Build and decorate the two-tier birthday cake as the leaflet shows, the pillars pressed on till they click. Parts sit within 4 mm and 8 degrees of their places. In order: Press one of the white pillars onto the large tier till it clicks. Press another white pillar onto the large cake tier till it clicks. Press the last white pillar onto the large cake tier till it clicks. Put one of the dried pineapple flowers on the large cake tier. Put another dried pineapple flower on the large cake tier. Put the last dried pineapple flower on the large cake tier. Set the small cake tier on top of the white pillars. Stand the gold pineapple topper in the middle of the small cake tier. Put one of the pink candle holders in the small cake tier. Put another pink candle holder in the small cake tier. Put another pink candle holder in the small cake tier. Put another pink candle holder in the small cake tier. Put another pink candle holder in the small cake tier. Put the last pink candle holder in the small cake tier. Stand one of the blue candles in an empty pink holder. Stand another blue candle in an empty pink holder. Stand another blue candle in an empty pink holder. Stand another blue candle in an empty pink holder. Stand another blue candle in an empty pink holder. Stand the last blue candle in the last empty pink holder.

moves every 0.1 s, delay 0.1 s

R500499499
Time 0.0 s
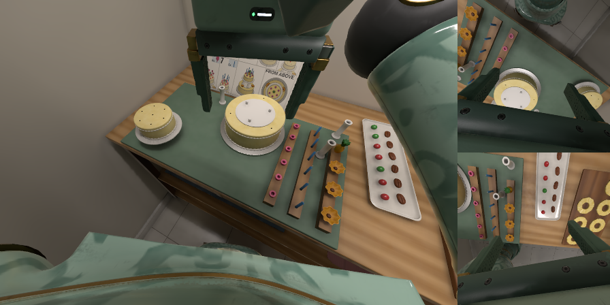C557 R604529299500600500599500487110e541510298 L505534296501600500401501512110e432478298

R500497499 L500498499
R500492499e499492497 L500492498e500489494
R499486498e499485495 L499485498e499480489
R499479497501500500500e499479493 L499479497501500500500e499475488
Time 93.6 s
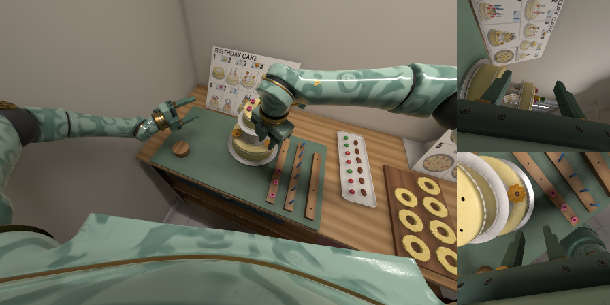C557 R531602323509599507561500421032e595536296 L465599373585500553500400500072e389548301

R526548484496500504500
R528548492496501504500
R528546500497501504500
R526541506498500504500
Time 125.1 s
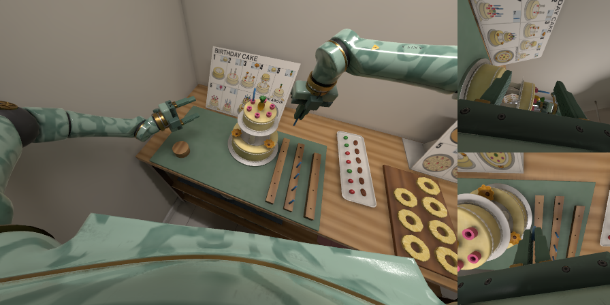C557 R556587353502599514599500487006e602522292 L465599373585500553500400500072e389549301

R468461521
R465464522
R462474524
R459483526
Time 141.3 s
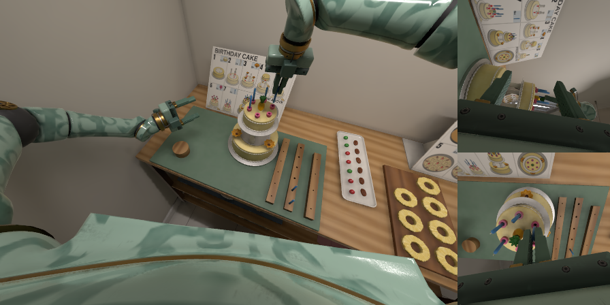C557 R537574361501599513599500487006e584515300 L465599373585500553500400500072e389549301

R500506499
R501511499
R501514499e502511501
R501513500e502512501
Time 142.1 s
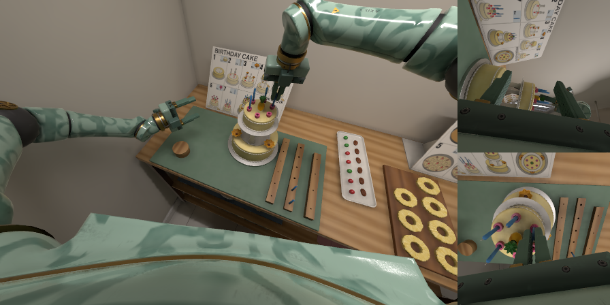C557 R538580361501599514599500487006e585520300 L465599373585500553500400500072e389549301

R500500499500500500510
hold
hold
hold
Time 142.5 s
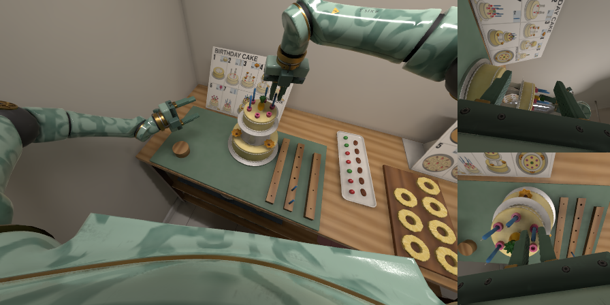C557 R538580361501599514599500487016e585520300 L465599373585500553500400500072e389549301

R500492500
R500479500
R502472493
R507477482
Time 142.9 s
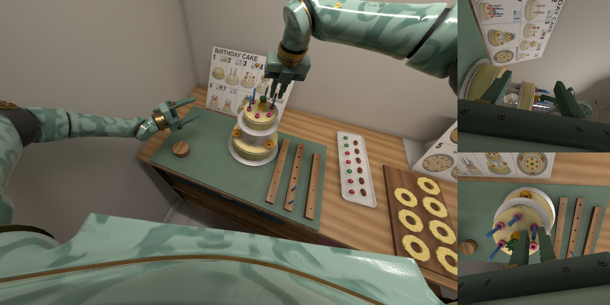C557 R538575361501599514599500487016e585516299 L465599373585500553500400500072e389549301

R512493470
R516513460
R518528456
R518536455
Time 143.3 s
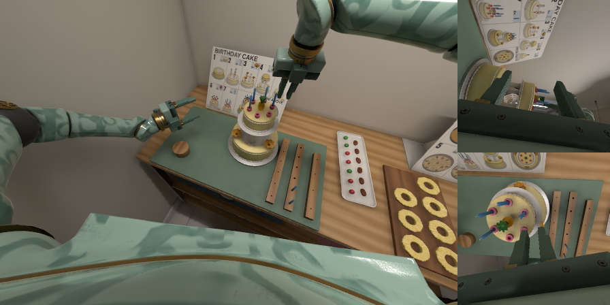C557 R543575348501599514599501487016e598516293 L465599374585500553500400500072e389549301

R516538456499500499506
R515540458
R515541459
R515541460
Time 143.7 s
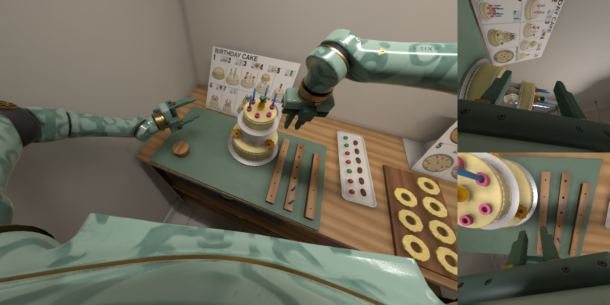C557 R548588333502599514599500488022e607522287 L465599373585500553500400500072e389549301

R515542461
R515542462500501500500
R514543463
R514544463
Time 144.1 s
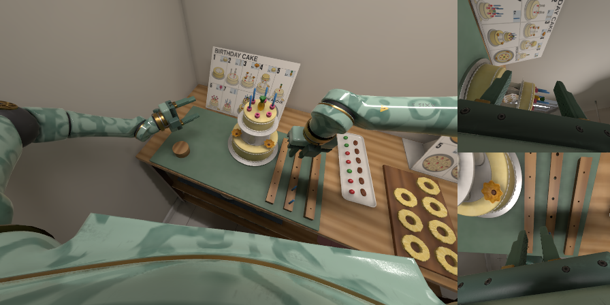C557 R554606317502599514599500487022e616531280 L465599374585500553500400500072e389549301

R513540467
R510531474
R506520483
R502509492
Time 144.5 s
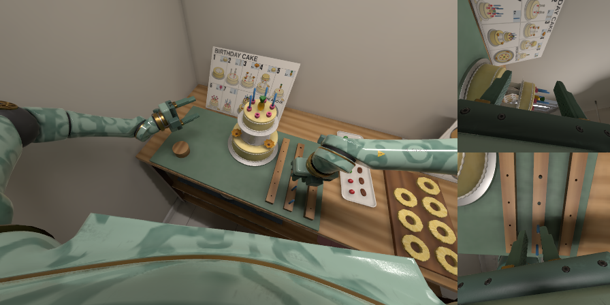C557 R559622303502599514599500487022e621540272 L465599374585500553500400500072e389549301

hold
hold
hold
R501510500
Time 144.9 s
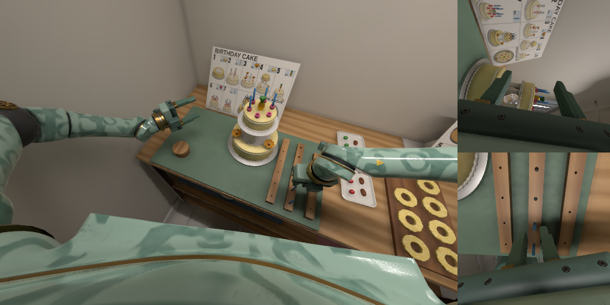C557 R560624301502599514599500487022e621541271 L465599374585500553500400500072e389549301

R500520500
R500525500
R499522500
R500513500
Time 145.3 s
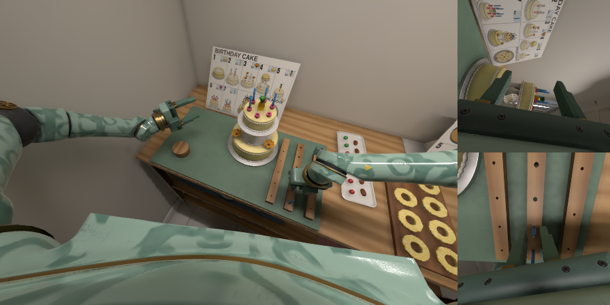C557 R560632301502599514599500487022e620545272 L465599373585500553500400500072e389549301

R500505500
hold
hold
R500500500500500500485
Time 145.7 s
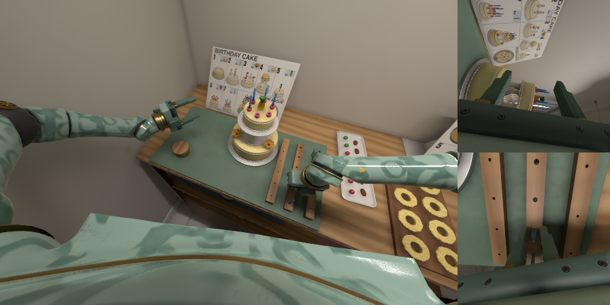C557 R560635302502599514599500487022e619547273 L465599374585500553500400500072e389549301

hold
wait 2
R500498499
R500487499
R499474501
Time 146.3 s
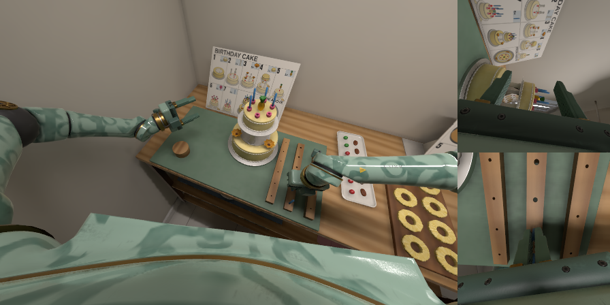C557 R560635301502599514599500487006e619547273 L465599374585500553500400500072e389549301

R495463506
R490457512
R485454519
R481454524
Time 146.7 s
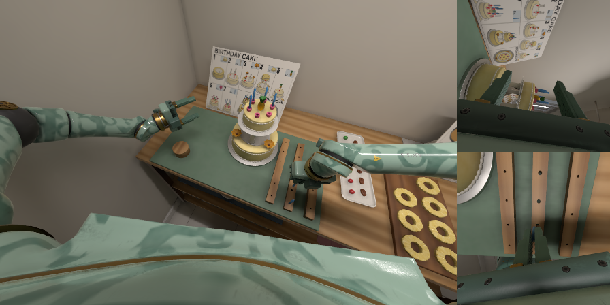C557 R557619305502599514599500487006e619537275 L465599374585500553500400500072e389549301

R479455527
R478458528
R477458529
R476459530
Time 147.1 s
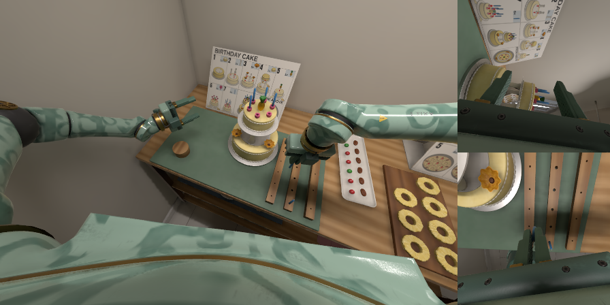C557 R549601316502599514599500487006e611528284 L465599374585500553500400500072e389549301

R475460531
R475463531
R474464533500499501500
R472466535e467486519
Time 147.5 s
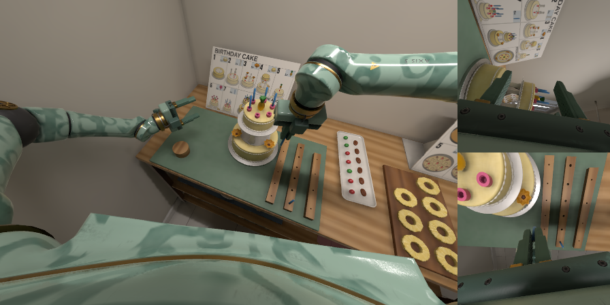C557 R540587328502599514599500487006e603521290 L465599374585500553500400500072e389549301

R471472537
R470478538
R474488533
R481497525
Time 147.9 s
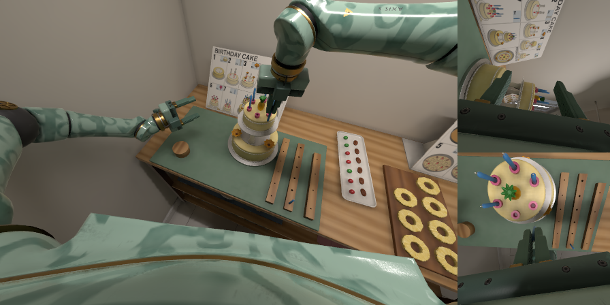C557 R528575343502599513599500487006e588515298 L465599373585500553500400500072e389549301

R490502514
hold
hold
hold
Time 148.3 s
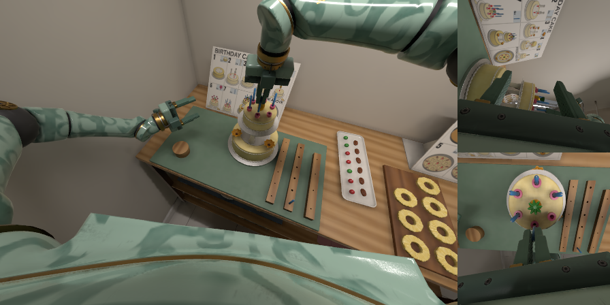C557 R523574350502599513599500487006e580515301 L465599373585500553500400500072e389549301

R501504500
R501509501
R501513500
R500513500
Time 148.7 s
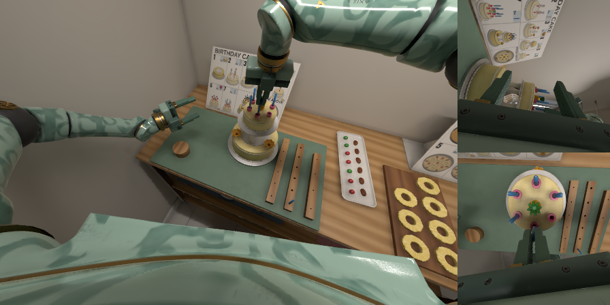C557 R523577351502599514599500487006e581517301 L465599374585500553500400500072e389549301

R500508499
hold
R500500499
hold
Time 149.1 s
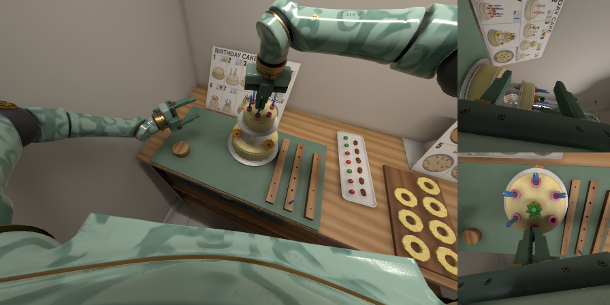C557 R523579350502599514599500487006e581518301 L465599373585500553500400500072e389549301

R500500500500500500510
hold
hold
R500499499
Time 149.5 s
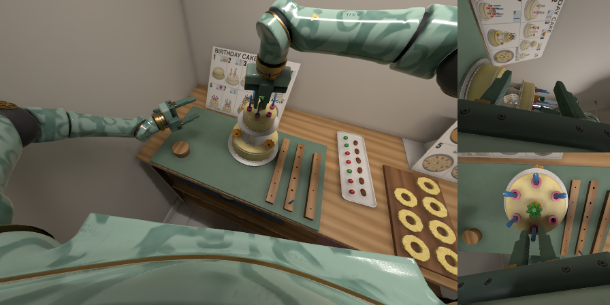C557 R523580351502599514599500487016e581519302 L465599373585500553500400500072e389549301

R500497499
R500487499
R501476498
R504473491
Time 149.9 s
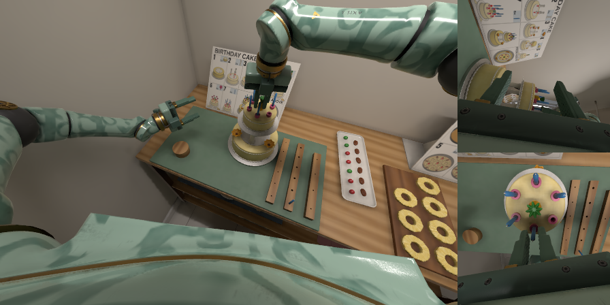C557 R523576350502599514599500487016e581516301 L465599373585500553500400500072e389549301

R509480482499500500500
R515498471498500500500
R520515462497500500500
R522527458e534518487
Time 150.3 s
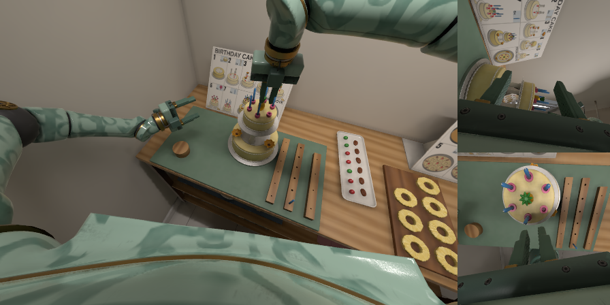C557 R527571344501599513599500487016e587513298 L465599374585500553500400500072e389549301

R522532458497501500506
R521534460497501500500
R520535461497500500500
R520536462497500500500
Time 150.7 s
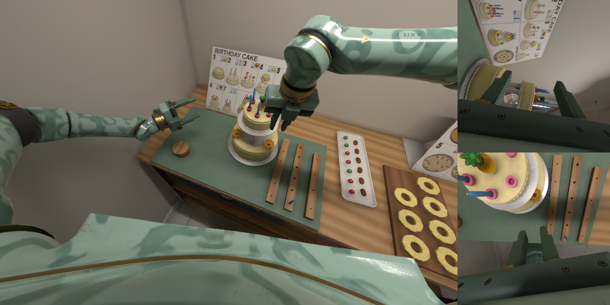C557 R535583327501600510599500487022e600520293 L465599373585500553500400500072e389549301

R520538463497500500500
R519537464497500500500
R518538464497500500500
R518539464497500500500
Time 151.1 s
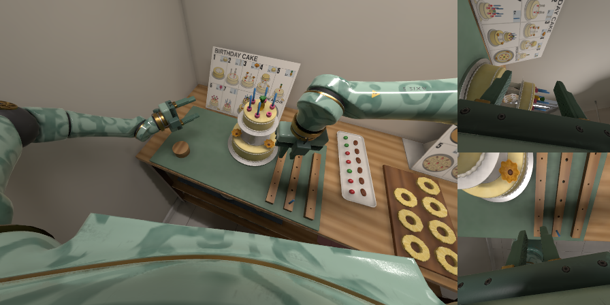C557 R543598312501600506599500487022e609528286 L465599373585500553500400500072e389549301

R517539465497500501500
R517538466497500501500
R517538467
R514532473498500500500
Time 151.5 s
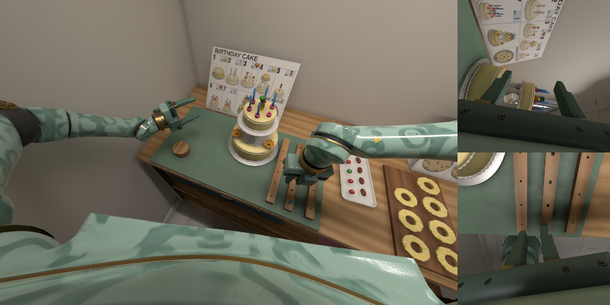C557 R550614297500600502599501487022e617537278 L465599373585500553500400500072e389549301

R510523480
R505512489
hold
hold
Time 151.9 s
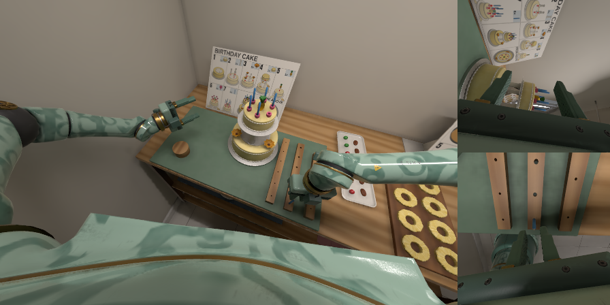C557 R554625289499600500599501487022e620543273 L465599374585500553500400500072e389549301

hold
R501510500
R500520500
R500524500
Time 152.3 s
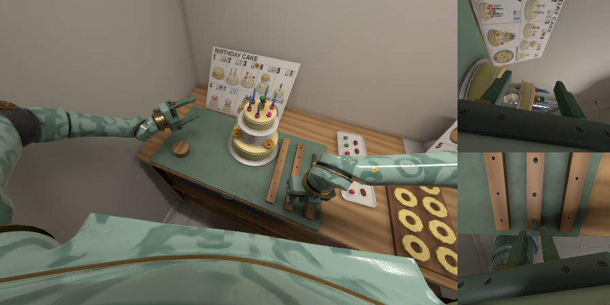C557 R555627288500600500599500487022e620544273 L465599374585500553500400500072e389549301

R499521500
R500513500
R500506500
hold
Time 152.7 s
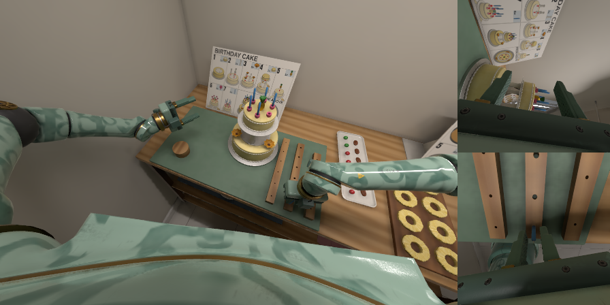C557 R555635289500600500599500487022e618548274 L465599373585500553500400500072e389549301

hold
R500499499500500500485
hold
hold
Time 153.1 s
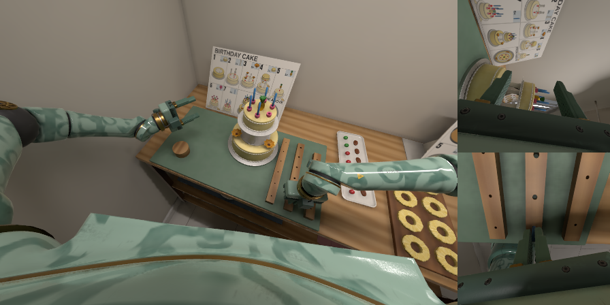C557 R555635288500600500599500487006e618549273 L465599374585500553500400500072e389549301

hold
R500498500
R500487500
R499474501
R497464509
R493460519
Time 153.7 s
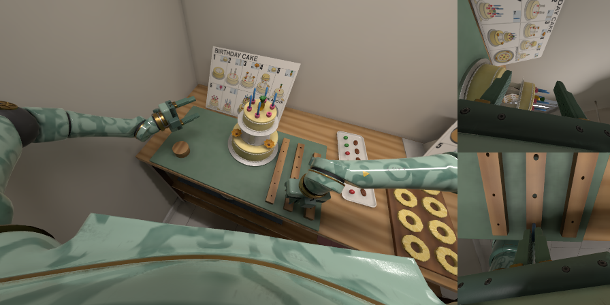C557 R554630289500600500599500487006e619546273 L465599373585500553500400500072e389549301

R490459530
R487460536
R486461539
R486462540
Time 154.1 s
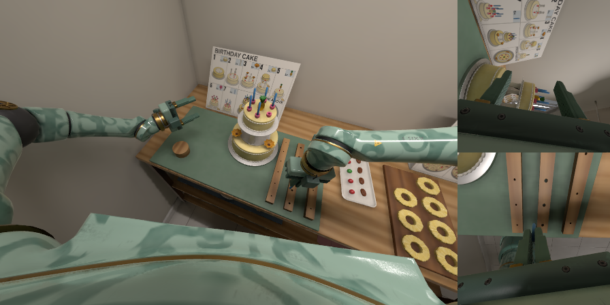C557 R551613300500600500599500487006e616536279 L465599374585500553500400500072e389549301

R486462541
R486463541
R485463541
R485465541
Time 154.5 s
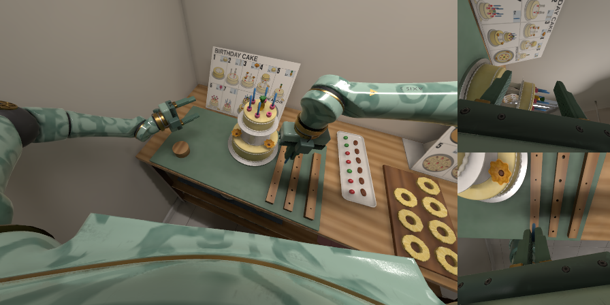C557 R545598317500600500599500487006e609527287 L465599373585500553500400500072e389549301

R485466542
R485466543
R485466543
R485469542
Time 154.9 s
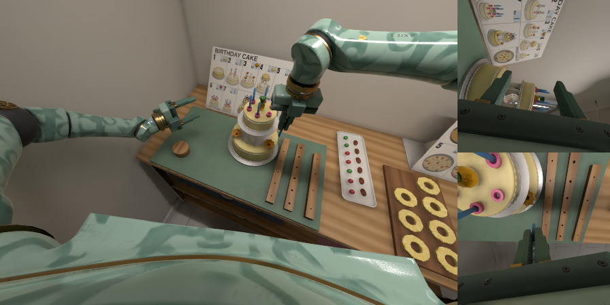C557 R539583335500600500599500487006e597519294 L465599373585500553500400500072e389549301

R487478536
R491489527
R496497515
hold
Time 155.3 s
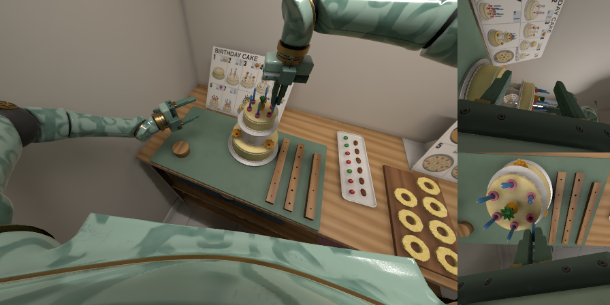C557 R534574350500600499599500487006e585514299 L465599373585500553500400500072e389549301

hold
hold
R499506499
R498511499
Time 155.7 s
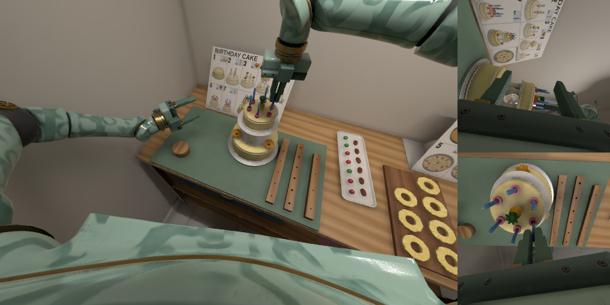C557 R533574351500600500599500487006e584515300 L465599374585500553500400500072e389549301

R499514499
R500513500
R500508500
R500503499500500501500
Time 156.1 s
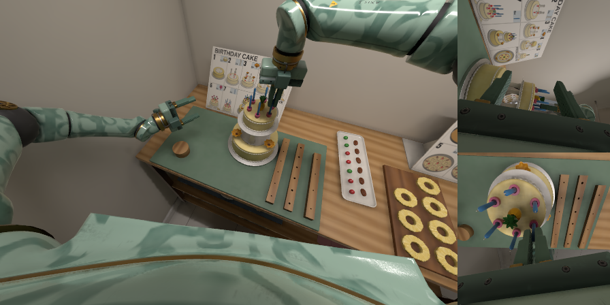C557 R533579351500600500599500487006e584517300 L465599373585500553500400500072e389549301

hold
hold
R500500500500500500510
hold
